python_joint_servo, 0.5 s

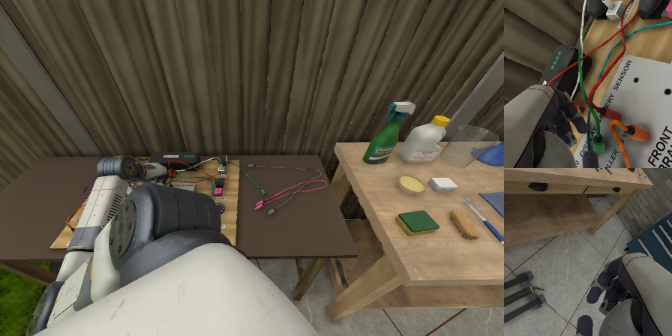R joints -46 70 67 124 79 -79 16, 392 -472 1091, 0 0 -100, 100 0 0, 6, tips 18 32 106, 18 62 108, 7 44 74, -10 40 66, -22 39 59. L joints -45 13 82 108 56 -68 -32, 49 678 878, -12 17 -98, -83 -56 1, 10, tips 16 -29 106, 18 -65 108, 6 -43 74, -10 -40 66, -22 -39 59. Torso joints 732. Base. Head 58 43. Camera 93 68 1448, 38 62 -69, 85 -52 0
right.servo_j([-0.796, 1.216, 1.177, 2.169, 1.376, -1.377, 0.272])
right.gripper.move(0.006)
right.move_thumb(0.018, 0.032, 0.106)
right.move_index(0.018, 0.062, 0.108)
right.move_middle(0.007, 0.044, 0.074)
right.move_ring(-0.010, 0.040, 0.066)
right.move_little(-0.022, 0.039, 0.059)
left.servo_j([-0.784, 0.227, 1.425, 1.891, 0.983, -1.194, -0.557])
left.gripper.move(0.010)
left.move_thumb(0.016, -0.029, 0.106)
left.move_index(0.018, -0.065, 0.108)
left.move_middle(0.006, -0.043, 0.074)
left.move_ring(-0.010, -0.040, 0.066)
left.move_little(-0.022, -0.039, 0.059)
torso.move(0.732)
base.move(0.000, 0.000, 0.000)
head.move(1.020, 0.759)

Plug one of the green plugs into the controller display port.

right.servo_j([-0.795, 1.221, 1.178, 2.173, 1.375, -1.381, 0.279])
right.gripper.move(0.007)
right.move_thumb(0.018, 0.031, 0.106)
right.move_index(0.018, 0.062, 0.107)
left.servo_j([-0.771, 0.213, 1.418, 1.881, 0.983, -1.171, -0.573])
left.move_thumb(0.022, -0.029, 0.106)
left.move_index(0.017, -0.065, 0.107)
left.move_middle(0.006, -0.043, 0.075)
left.move_ring(-0.009, -0.040, 0.066)
left.move_little(-0.021, -0.039, 0.059)
head.move(1.018, 0.759)
